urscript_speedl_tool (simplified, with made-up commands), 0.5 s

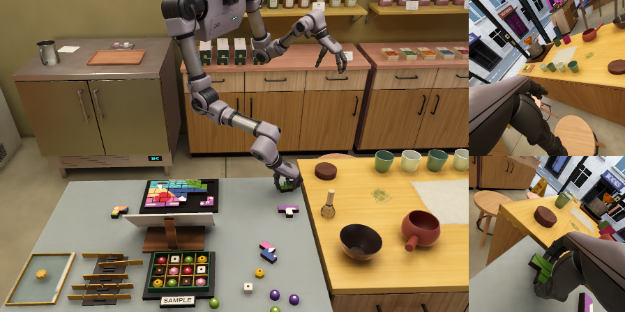R 193 932 1134, 0 100 0, 99 0 17, 46, tips 15 17 124, 23 77 125, 5 77 125, -11 40 64, -27 38 57. L 423 642 1619, 0 100 0, -82 0 57, 96, tips 15 12 123, 26 -105 124, 5 -106 125, -16 -106 122, -40 -102 103. Base. Camera 953, -1 57 82, 100 1 0

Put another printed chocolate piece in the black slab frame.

right: speedl(in_tool([0.000, 0.000, -0.046, 0.00, 0.00, 0.00]), a=5)
right: rq_move(174)
right: set_thumb([0.000, 0.002, 0.001])
right: set_index([-0.001, -0.008, 0.000])
right: set_middle([0.000, -0.003, 0.000])
right: set_ring([0.000, 0.000, -0.009])
right: set_little([0.000, 0.000, -0.004])
left: speedl(in_tool([0.000, 0.000, 0.000, 0.00, 0.00, 0.00]), a=5)
left: rq_move(0)
left: set_thumb([0.000, 0.000, 0.000])
left: set_index([0.000, 0.000, 0.000])
left: set_middle([0.000, 0.000, 0.000])
left: set_ring([0.000, 0.000, 0.000])
left: set_little([0.000, 0.000, 0.000])
set_base([0.000, 0.000, 0.000])
